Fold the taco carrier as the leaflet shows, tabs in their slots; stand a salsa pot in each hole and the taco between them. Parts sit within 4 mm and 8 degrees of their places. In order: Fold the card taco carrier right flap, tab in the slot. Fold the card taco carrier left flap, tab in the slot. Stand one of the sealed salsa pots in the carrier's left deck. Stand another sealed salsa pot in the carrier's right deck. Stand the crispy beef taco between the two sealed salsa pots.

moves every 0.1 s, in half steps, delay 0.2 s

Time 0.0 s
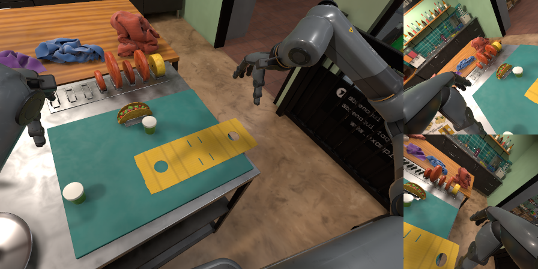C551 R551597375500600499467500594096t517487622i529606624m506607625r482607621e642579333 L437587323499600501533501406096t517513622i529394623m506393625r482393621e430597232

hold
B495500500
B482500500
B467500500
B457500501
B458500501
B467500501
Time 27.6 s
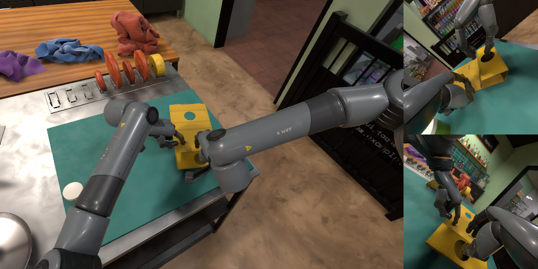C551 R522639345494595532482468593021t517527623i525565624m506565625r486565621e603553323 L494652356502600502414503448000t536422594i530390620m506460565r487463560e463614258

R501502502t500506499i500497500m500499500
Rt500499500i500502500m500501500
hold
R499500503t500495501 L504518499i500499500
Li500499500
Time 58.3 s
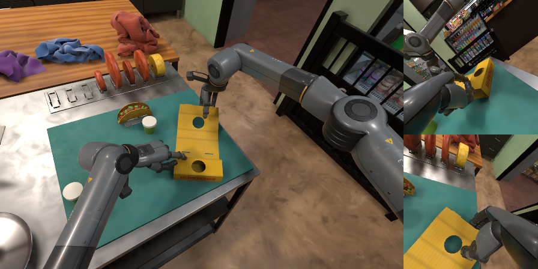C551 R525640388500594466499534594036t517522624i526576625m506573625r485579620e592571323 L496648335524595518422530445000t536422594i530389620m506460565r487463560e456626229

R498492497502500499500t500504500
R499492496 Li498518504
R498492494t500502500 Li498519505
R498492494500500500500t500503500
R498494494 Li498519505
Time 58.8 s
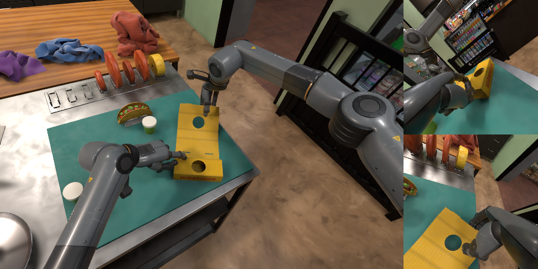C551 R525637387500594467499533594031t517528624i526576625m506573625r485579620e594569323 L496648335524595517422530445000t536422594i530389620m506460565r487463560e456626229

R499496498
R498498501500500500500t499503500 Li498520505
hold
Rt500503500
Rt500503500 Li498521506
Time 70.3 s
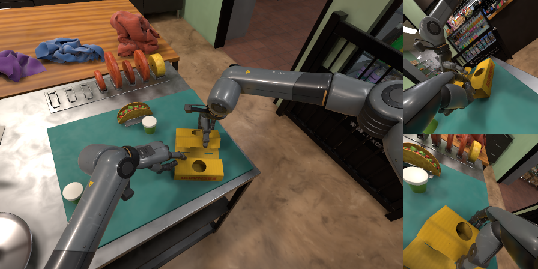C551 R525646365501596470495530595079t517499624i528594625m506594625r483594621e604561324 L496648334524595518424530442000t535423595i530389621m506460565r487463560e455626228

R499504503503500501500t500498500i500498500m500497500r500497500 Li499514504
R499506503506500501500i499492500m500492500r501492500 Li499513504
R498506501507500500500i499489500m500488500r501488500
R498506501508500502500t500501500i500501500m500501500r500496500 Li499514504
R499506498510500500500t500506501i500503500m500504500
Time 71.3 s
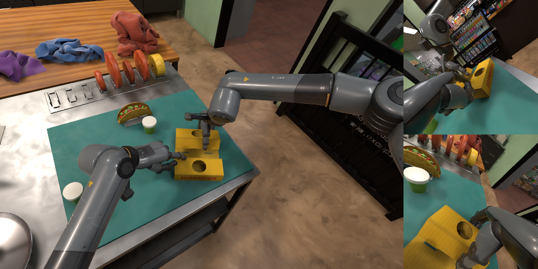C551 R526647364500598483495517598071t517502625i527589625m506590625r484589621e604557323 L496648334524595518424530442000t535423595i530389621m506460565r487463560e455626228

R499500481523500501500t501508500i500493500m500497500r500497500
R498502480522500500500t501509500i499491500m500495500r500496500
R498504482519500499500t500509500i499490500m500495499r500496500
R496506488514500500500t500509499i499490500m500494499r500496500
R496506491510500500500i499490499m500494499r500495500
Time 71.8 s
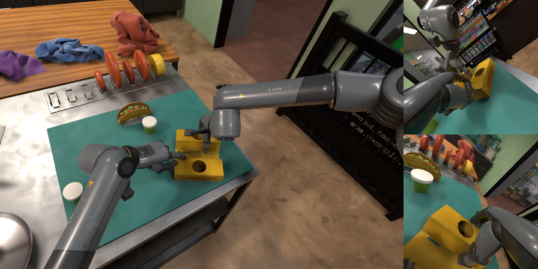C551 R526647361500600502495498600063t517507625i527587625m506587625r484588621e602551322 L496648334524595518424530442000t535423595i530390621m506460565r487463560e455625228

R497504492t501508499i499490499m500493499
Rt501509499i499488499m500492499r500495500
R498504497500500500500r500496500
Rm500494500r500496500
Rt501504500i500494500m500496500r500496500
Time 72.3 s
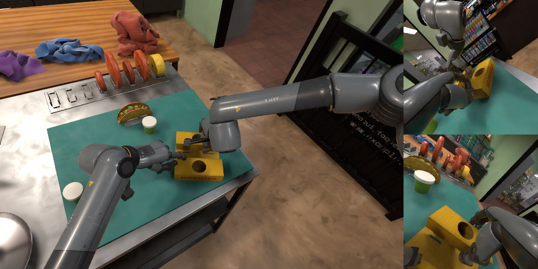C551 R526647360499600509495491600054t517513624i527583624m506583624r484584621e601550321 L496648334524595518424530442000t535423595i530390621m506460565r487463560e455626228

Rt501500500i500496500m500498500r500499500
R497504495t500498500i500498500m500499500
R496508491509500499500t500499500i500499500m500499500
R498512487519500499500t500502500i500499500m500499500r500499500 Li499514504
R496512488519500499500t500502500i500499500m500500499r500501500
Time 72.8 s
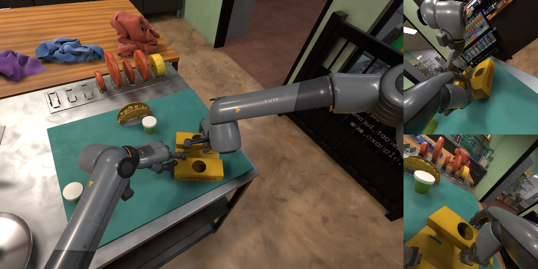C551 R526647360499599510496490599056t516511623i527583625m506583625r484583621e599550321 L496648334524595518424530442000t535423595i530390621m506460565r487463560e455626228

R497510492513498501500t500501500i500501500m500501500r500501500
R497508495508498502500t501500500m500501500r500501500
R498508497507500500500t500499500i500501500m500501500r500501500
Rr500501500
R497508499502500499500t501499500i500499500
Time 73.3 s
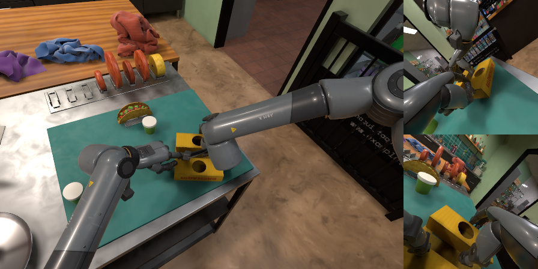C551 R526648358498597524495476597060t516511623i527586625m506586625r484586621e596550321 L496648334524595518424530442000t535423595i530390620m506460565r487463560e455625228

R498510501502500499500t501498500
Ri500498500
L497520499
R497510502t502498501r500499500 L494498509
R498510504t502497501i500497500m500498500 L491472523
L491470547i499511503
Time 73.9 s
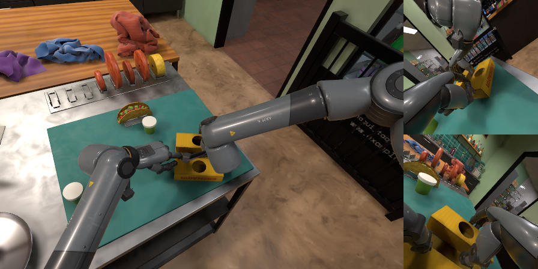C551 R526648358499597525495474597060t516511623i527587624m506587624r484587621e595550321 L496647334524595518424530442000t535423595i529390621m506460565r487463560e455625228

R499510503m500499500 L492486566i501500500
Rt503498500r500499500 L494506558i501491498
L498516536i501489497
L498518518i501491497
Rt503499500 L499518513i500497499
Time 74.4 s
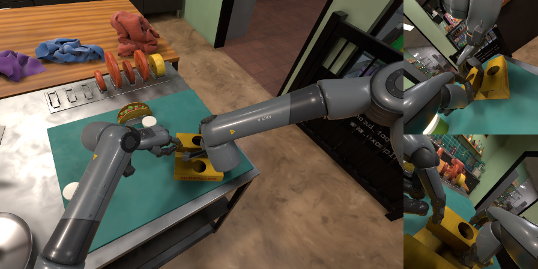C551 R526648359499597525495475597061t516509623i527585624m506586624r484586621e596550321 L494644347521597515423526442000t535423595i529397623m506460565r487463560e456621241

L498518511i500497499
Rt504499501i500499500 L498520511
L498518508
Rt504499501
Rt504499500i500499500m500499500
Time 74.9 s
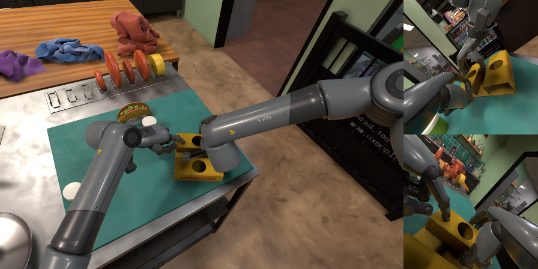C551 R526648358499597525495475597060t516509623i527586624m506586624r484586621e596550321 L494647349522596516423527442000t535423595i530387620m506460565r487463560e458622243

Li500503501
Rt504497500i500501500m500501500r500501500 Li500504501
Rt504491500i500505500m500505500r500505500 Li500504502
R497508499t504490500i501506500m500506500
R497506499t504489500i500504500m500504500 Li500504502
R497504499t503489500 Li499505502
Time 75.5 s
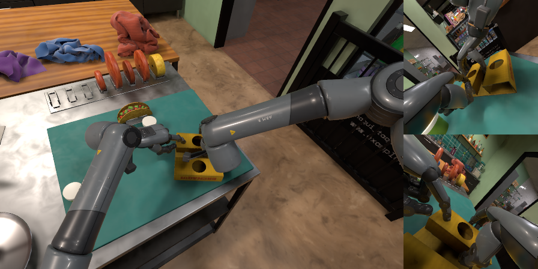C551 R526648358499597526495474597066t518507624i528590625m506590624r484590621e596550321 L494647350522596517423528442000t535423595i530387620m506460565r487463560e458622243

R499484498
R500460500t500492499 L499510503i499506502
R511438502498500501500t498501500 L498484501496498505500i499507502
R527430503496500501500t497505500 L496452501496496505500
R557442505487502499500t497506500 L482436495495488506500
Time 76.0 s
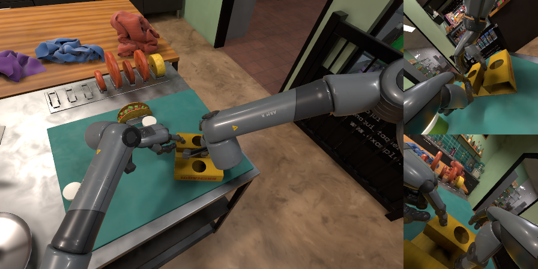C551 R527640358499597525495475597078t520496623i528591625m506591624r483591621e599544319 L494646350522596516423527442000t535423595i529391621m506460565r487463560e458621243

R584460505482502498500 L465440485491480511500i500498500
R566480503486500500500 L461456483491476511500i500496499
R527494503 L464470486491476508500
L469486490493482507500
L477492494495490506500
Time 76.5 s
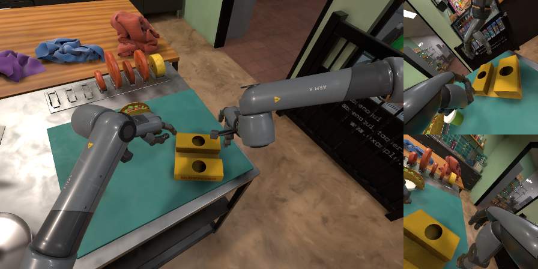C551 R541630359498599515495485599072t517502623i528591625m506591624r483591621e617538316 L486633347512599512433517428000t535423595i529391621m506460565r487463560e452616241

L489496495497496502500
hold
L502500499
hold
hold
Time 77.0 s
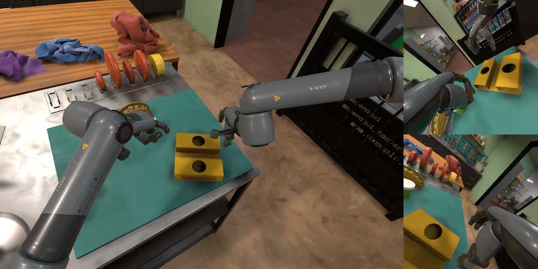C551 R541631359499599515495485599072t517502623i528591625m506591624r483591621e617538317 L483632346509599510436514425000t535423595i529390621m506460565r487463560e451615240

hold
R502498499
R503498498
hold
hold
hold
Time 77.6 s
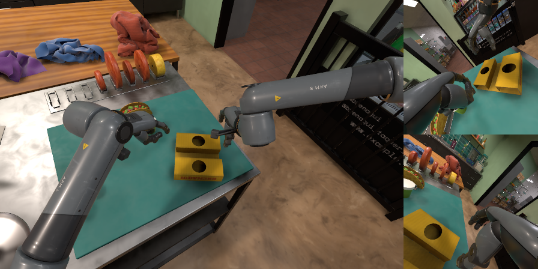C551 R541631359499599515495485599072t517502623i528591625m506591624r483591621e617538316 L483632346509599510436514425000t535423595i529390621m506460565r487463560e451615240

Lt500504505m500501502
Lt498521519i500501501m500503516r500502509
Lt491554531i500504503m500480548r500495538
Lt485576524m500450556r498464559
Lt484569509i500503502m500438541r495438550
Lt489541497m500450513r495437523
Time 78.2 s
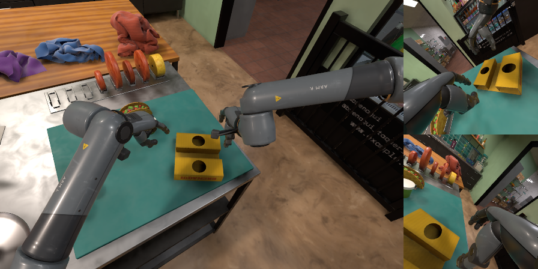C551 R541631359499599515495485599072t517502623i528591625m506591624r483591621e617538316 L483632346509599510436514425034t528469625i529392623m506445611r487459598e451615240

Lt495519495r497462502
Lm500489499r498483498
hold
hold
hold
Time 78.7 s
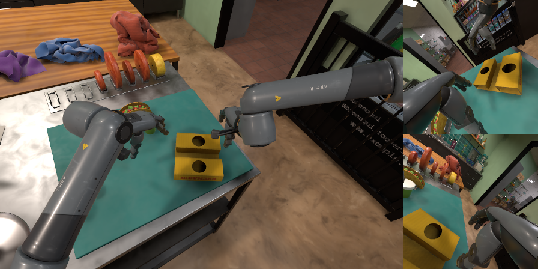C551 R541631359499599515495485599072t517502623i528591625m506591624r483591621e617538316 L483632346509599510436514425096t517512622i529395624m506394625r482394621e451615240

hold
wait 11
R533488492494502499500 L496496537495492503500t500495502i500501501m500501500r500501500
R567478485492502498500e568478475 L491494574492486506500t500488502i499507501m500507500r501506500
R582474485490500500500e584480467 L492490591491486508500i499511501m500512500r501511500
R582474485488500501500e586488463 L492490588491486508500i499511500r501511500
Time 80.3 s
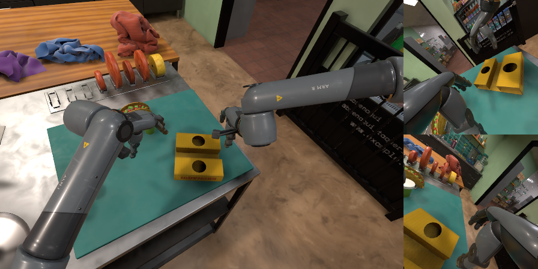C551 R545629358500599513496487599072t517502623i528591625m506591624r483591621e624535314 L482631351507599508439511422096t517511622i529396624m506394625r482394621e453612248

R578474483488500501500 L490490587491484508500t499496500i500504500m500504500r501509500
R575476482489500498500 L488492581493486507500t499497500i500503500m500504500r500504500
R567478485490500500500 L494494551496490505500m500501499r500502500
R558482489490502500500 L500496517t500491501i500506501m500503500
R541486489 Lt501500500i500499500m500500499
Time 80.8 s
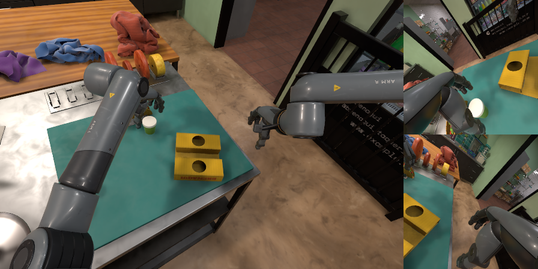C551 R567622353500600504496496600072t517502623i528591625m506591624r483591621e647535302 L479629373501600500448500414076t517499624i528408625m506406625r483407621e463600268

R524490493496500498500 Lt500494500i500503500m500502500
R511496498 L497502499t500503499i500498499
Lt500498500i500501500m500502500
Lt500504500i500498500
hold
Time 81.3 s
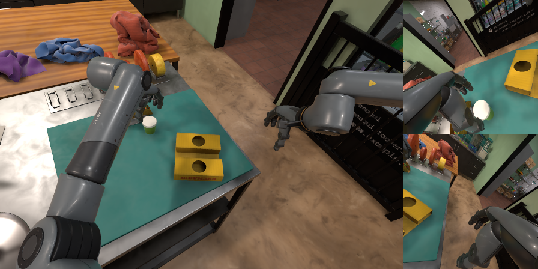C551 R575619351500600499496501600072t517502623i528591625m506591624r483591621e654537298 L479629374500600500450500414069t517495624i527410625m506408624r483408621e463601268

L500502500500502500500t500499500i500502500m500503501r500502500
L500520500500512500500t500491500i499508500m500508501r501507500
L501538502500520500500t500490500i499511500m500512500r501511500
L501542502500516500500t500490500i499511500m500512500r501511500
L501534502500510500500t500491500i499511500m500512500r501512500
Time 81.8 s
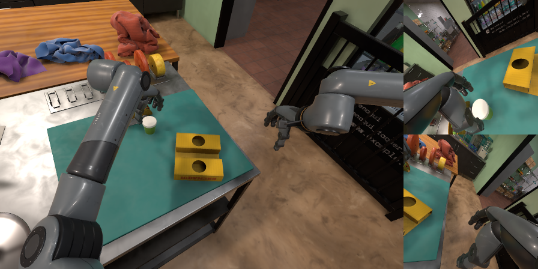C551 R575619351500600499497501600072t517502623i528591625m506591624r483591621e654537298 L479634374500600500443500418057t517490624i527416625m506416625r484414621e464601268

L502528499t500491500i500505500m500505500r501510500
L499524498t500493500i499506500m500505500r500505500
L499516498t500500499i500502499m500500499r500506500
R500500500 L500508500t501496499i500505499m500502499
Lt501494499
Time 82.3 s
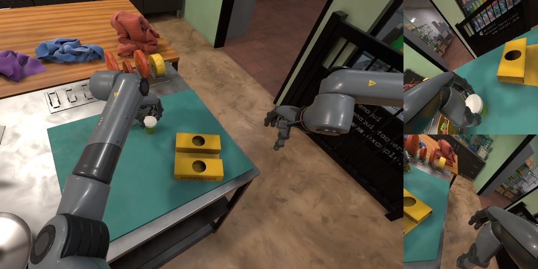C551 R575619351500600499497501600072t517502623i528591625m506591624r483591621e654537298 L479640374500600500439500421042t516484624i526425625m506425625r485427621e465602269

Lt501489498i499507499m500505499r500504500
Li499508499
Lt501488498m500505499
L498498501t501487499i499509499
L498466501
L500430500
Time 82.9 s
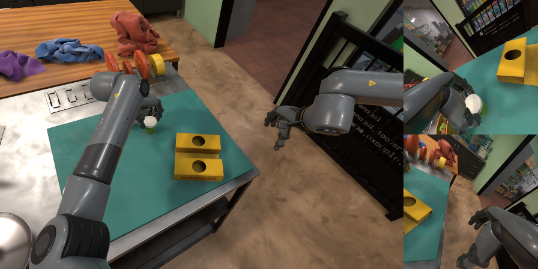C551 R575619351500600499497501600072t517502623i528591625m506591624r483591621e654537298 L479641374500600500439500421040t516483623i526426625m506427624r486433621e465603269

L502410499
L511414495500498500500
L541438486500494500500
L572464477500488500500
L590490472500486500500
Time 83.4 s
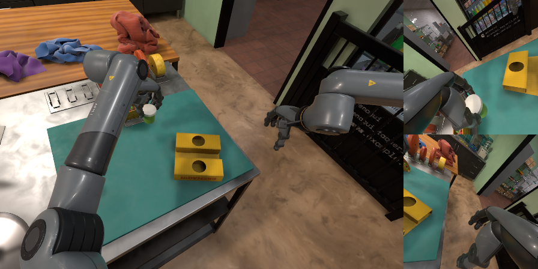C551 R575619351500600499497501600072t517502623i528591625m506591624r483591621e654537298 L481622374500600500440500420040t516483624i526426625m506427624r486433621e463597269

L598502469500484500500
L601508467499484498500e507528493
L599508468499484498500
L590510472500486500500
L575506478500488500500t503487498
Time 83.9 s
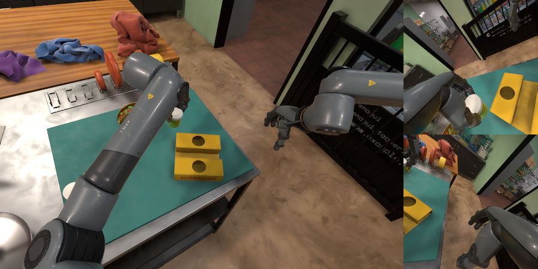C551 R575620351500600499497501600072t517502623i528591625m506591624r483591621e654537298 L506621365500600500452500412040t516483624i526426625m506427624r486433621e464605267

L551504482
L529502490500496500500
L515502494
L508502497
hold
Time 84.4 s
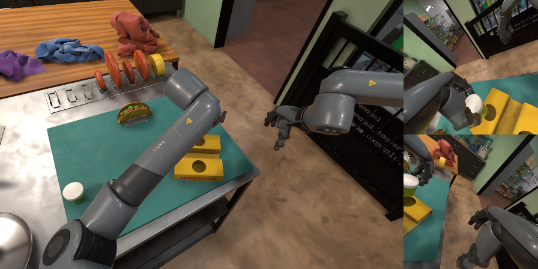C551 R575619351500600499497501600072t517502623i528591625m506591624r483591621e654537298 L521622361500600500460500408040t518483624i526426625m506427624r486433621e468608267

hold
hold
L502518499499498498500
L502538499499498496500t500487498
L501550497499500496500
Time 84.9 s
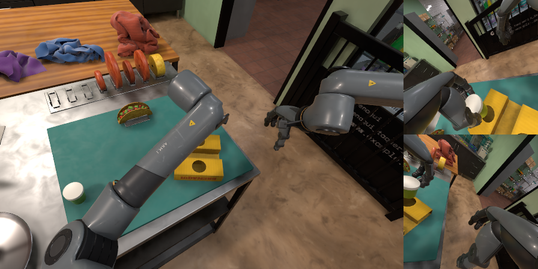C551 R575619351500600499497501600072t517502623i528591625m506591624r483591621e654537298 L522624360500600500460500408040t518483624i526426625m506427624r486433621e468609267

L499550498
L500548500499500498500
L499544503
L501534504
L499522506
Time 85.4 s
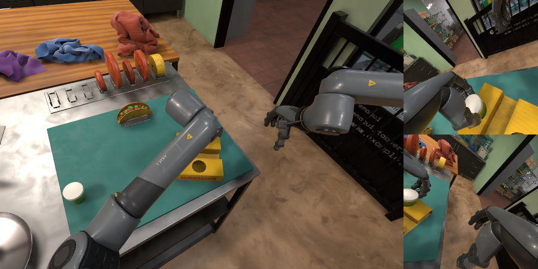C551 R575619351500600499497501600072t517502623i528591625m506591624r483591621e654537298 L522637360503600499460500408040t516483624i526426625m506427624r486433621e469615263

L499510503
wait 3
L500500500t501493499i500504499m500502500
Lt501500500i500500501m500501500
L500498500t500501500i500499500m500499500r500499500
L500492500t500502500i500499500m500498500r500498500
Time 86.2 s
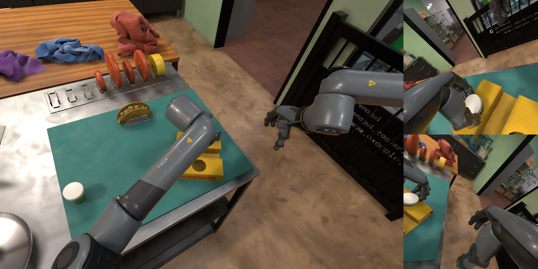C551 R575619351500600499497501600072t517502623i528591625m506591624r483591621e654537298 L522640361503600499460500408041t516484624i526426625m506426625r486433621e469616263

L500472500t500502500i500498500m500497500r500497500
L496450498t500502500i500497500m500497500r500496500
L481440486500494500500t500507500i501491500m500492500r499489500
L459444475500488500500t500511500i501487500m500488500r498482500
L436468459500484500500t500511500i501487500m500487500r499484500
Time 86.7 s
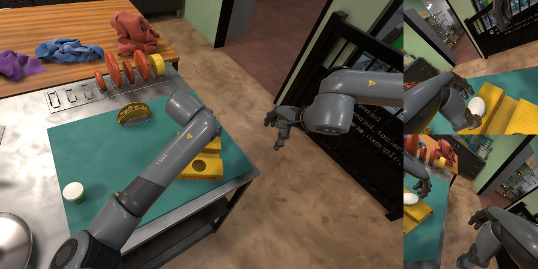C551 R575619351500600499497501600072t517502623i528591625m506591624r483591621e654537298 L521633361503600499461501408047t516487624i526423625m506423625r485430621e468613264

L419492449498480501500r499487499
L413502444498478501500i500497499
L413502444498478501500t501501500
L413504444498478501500r500499500
L413504444499476503500
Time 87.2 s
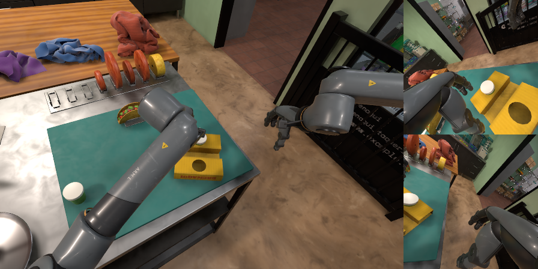C551 R575619351500600499497501600072t517502623i528591625m506591624r483591621e654537298 L502627348503600500478501403073t516499624i528409625m506409625r483409621e456616249

L413506444498476501500t500499500
L413504444498478501500
L413504444498478501500
L413504444498478501500
L413504444498478501500
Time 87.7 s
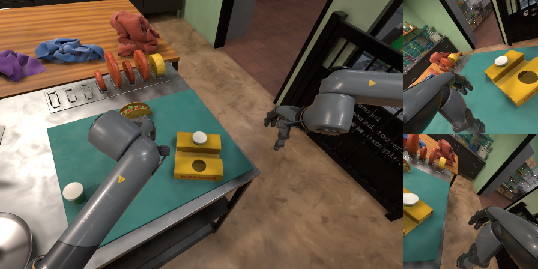C551 R575619351500600499497501600072t517502623i528591625m506591624r483591621e654537298 L478628333502600501499501400073t517498624i528409625m506409625r483408621e448617229

L411504445498476501500
L413502444498476501500
L414502445499478503500
L423502451499480503500
L436504459498484501500
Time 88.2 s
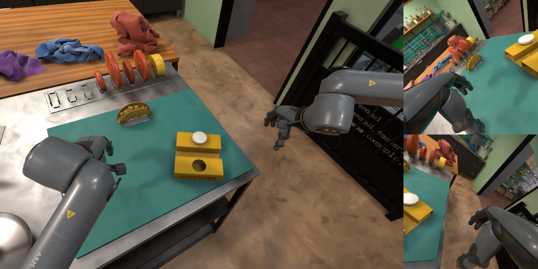C551 R575619351500600499497501600072t517502623i528591625m506591624r483591621e654537298 L454629318501600501521500402073t517498624i528409625m506409625r483408621e445615209

L455502470498488501500
L470500482498492501500
L486500490498496501500
hold
hold
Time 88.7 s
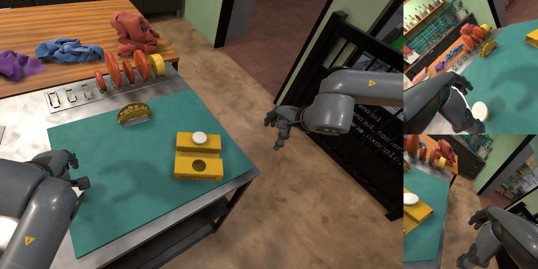C551 R575619351500600499497501600072t517502623i528591625m506591624r483591621e654537298 L440629309500600500532500405073t517498624i528409625m506409625r483408621e445615202

hold
L500520500t500496500i499506500m500505500r501506500
L499540498t500490500i499512500m500511500r501511500
L499544498t500489500i499513500m500512500r501512500
L497536499t500490500i499512500m500512500r501512500
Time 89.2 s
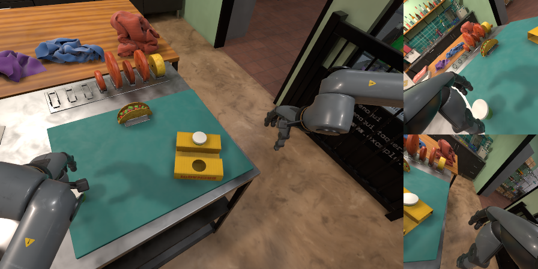C551 R575619351500600499497501600072t517502623i528591625m506591624r483591621e654537298 L440633309500600500533500405064t517494624i527414625m506413625r484414621e446616201

L500530500t500490500i500505500m500511500r501510500
L502526499t500491500i500505500m500506500r500505500
L502516499t500502500i500501500m500500499r500505500
Lt500498499i500504499m500501499
Lt501493499i500506499m500503499
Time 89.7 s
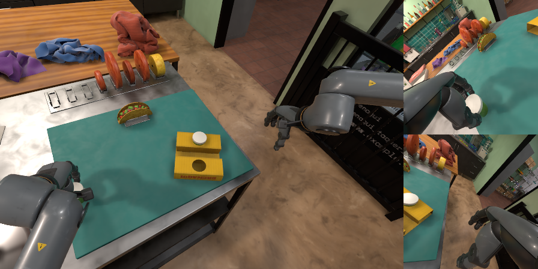C551 R575619351500600499497501600072t517502623i528591625m506591624r483591621e654537298 L440640309500600500533500405042t517484624i526424625m506425625r485427621e448618199

Lt501488498i499507499
hold
Lt501487498i499509499m500506499r500503500
L500494500
L498464501
L502432503e480474516
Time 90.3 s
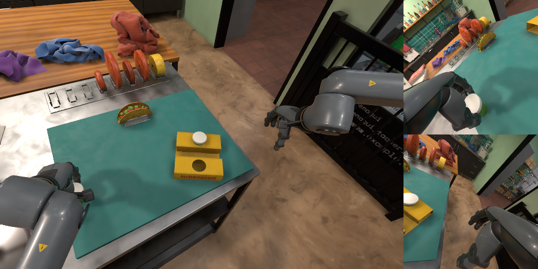C551 R575619351500600499497501600072t517502623i528591625m506591624r483591621e654537298 L440641309500600500533500405040t517483623i526426625m506426624r486432621e448618199

L526424509t501489499i499508499
L550436516t501492499i499506499m500504499
L573464525
L591490530t501489499i499507499
L599502534t501488498
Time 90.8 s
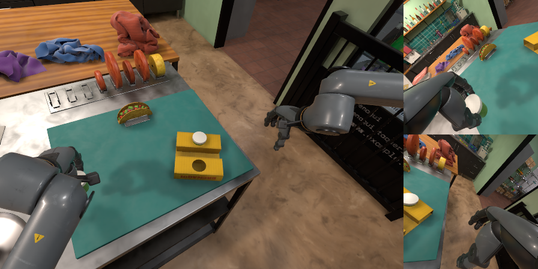C551 R575619351500600499497501600072t517502623i528591625m506591624r483591621e654537298 L450625312500600500533500405041t517484624i526426625m506427624r486433621e444614207

L599504534t501486498i499508499m500504499
L600504533
L602504532m500505499
L601504535
L599504534
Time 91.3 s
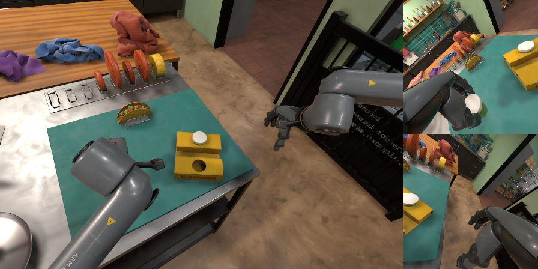C551 R575619351500600499497501600072t517502623i528591625m506591624r483591621e654537298 L477626321500600500533500406040t516483624i526426625m506426625r486433621e447617224

L600504533
L600504533
L599504531
L596504531
L588504529
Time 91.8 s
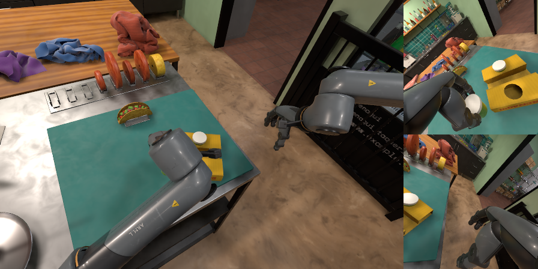C551 R575619351500600499497501600072t517502623i528591625m506591624r483591621e654537298 L504628330500600500533500406040t516483623i526426625m506426625r486433621e458620246

L575504524
L550502516e527492535
L527500508
L515498504
L508500502t502491499i499506499m500504499
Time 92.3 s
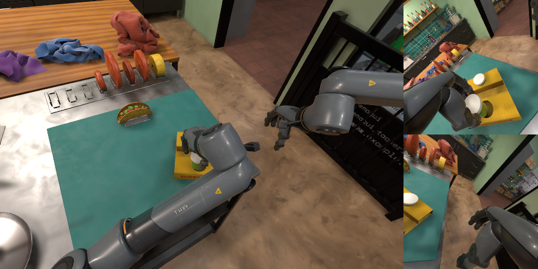C551 R575619351500600499497501600072t517502623i528591625m506591624r483591621e654537298 L521628336500600500533500406040t516483623i526426625m506426625r486433621e467619258

hold
hold
hold
hold
L500500500
L500512500501500502500
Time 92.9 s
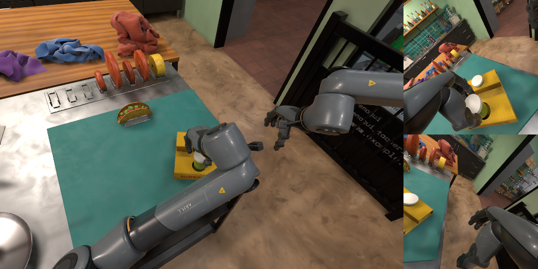C551 R575619351500600499497501600072t517502623i528591625m506591624r483591621e654537298 L522629336501600500533500405041t517484624i526426625m506426625r486433621e468619258

L499530503503500501500
L498544504503500498500
L498544501
L499536498
L501526497
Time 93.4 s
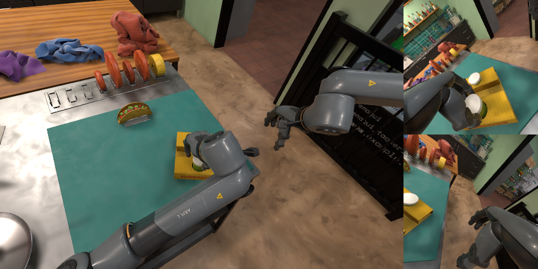C551 R575619351500600499497501600072t517502623i528591625m506591624r483591621e654537298 L522637337501600501533501405041t517484624i526426625m506427625r486433621e467622255

L502516499
L500508500
hold
hold
L500500500t500495500i500503500m500502500
Lt499500500i500501500m500501500
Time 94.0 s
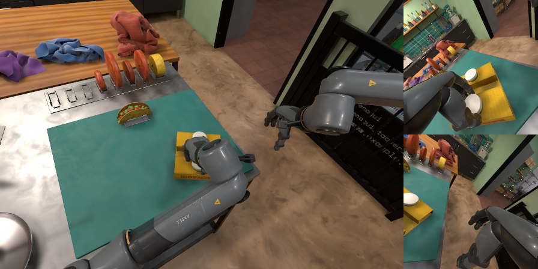C551 R575619351500600499497501600072t517502623i528591625m506591624r483591621e654537298 L522640336501600502533501405042t517484624i526426625m506426625r486433621e467623253

L500498500t500501500i500499500m500499500r500499500
L500492500t500501500i500498500m500498500r500498500
L500466500t501502500i500497500m500497500r500497500
L495442503t500503500i500497500m500497500r500496500
L472440519500498500500t500507500i501491500m500491500r499489500
L446452537499494498500t500507500i501490500m500490500r499484500e484470516
L424476552499492498500t500505500r499487500e478472508
